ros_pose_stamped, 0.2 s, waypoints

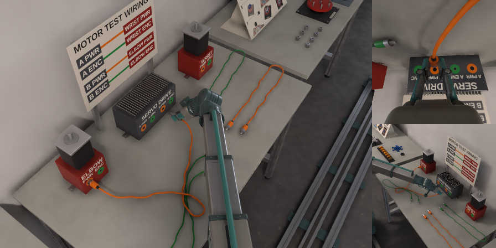R 688 -629 57, 62 0 -78, 0 100 0, 19. Base. Camera 111 112 1152, 37 -51 -77, -81 -58 0
pose: {position: {x: 0.6875, y: -0.6289, z: 0.0568}, orientation: {x: 0.001, y: 0.944, z: -0.001, w: 0.329}}
gripper: {position: 0.0189}
base: {forward: 0.0000, left: 0.0000, turn_left: 0.000}

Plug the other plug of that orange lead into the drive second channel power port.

pose: {position: {x: 0.6975, y: -0.6291, z: 0.0588}, orientation: {x: -0.003, y: 0.944, z: 0.000, w: 0.329}}
gripper: {position: 0.0000}
base: {forward: 0.0000, left: -0.0001, turn_left: 0.000}
